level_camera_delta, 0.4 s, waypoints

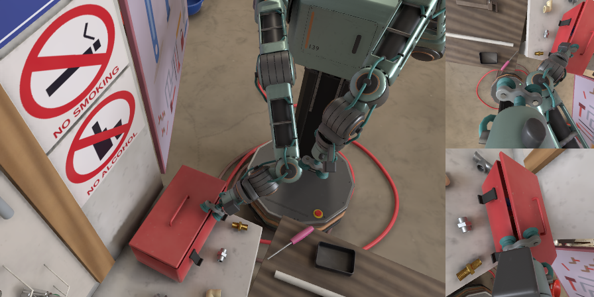R -44 1029 515, -82 53 -22, -58 -76 30, 40. L 222 822 528, -16 99 -5, -87 -12 47, 40. Camera 1164, 0 81 58, 100 0 0

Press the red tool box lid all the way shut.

R501510499500500500500 L500500500
